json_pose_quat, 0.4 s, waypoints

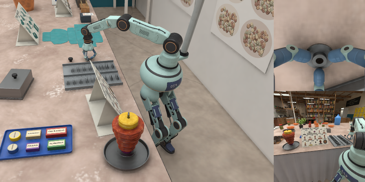R -612 -374 2, 0 1 -100, 98 20 0, 30, tips 0 -23 132, 20 12 133, -20 11 133. Base. Camera 1196 -1258 1060, -65 51 -56, 58 81 6
{"arm": {"position": [-0.612, -0.374, 0.002], "rotation": [0.003, -0.633, -0.774, -0.001], "gripper": 0.030, "thumb": [0.000, -0.023, 0.132], "index": [0.020, 0.012, 0.133], "middle": [-0.020, 0.011, 0.133]}, "base": [0.000, 0.000, 0.000]}

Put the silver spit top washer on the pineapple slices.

{"arm": {"position": [-0.612, -0.374, -0.002], "rotation": [-0.001, -0.633, -0.774, 0.000], "gripper": 0.029, "thumb": [0.000, -0.023, 0.133], "middle": [-0.020, 0.012, 0.133]}, "base": [-0.001, 0.000, 0.000]}
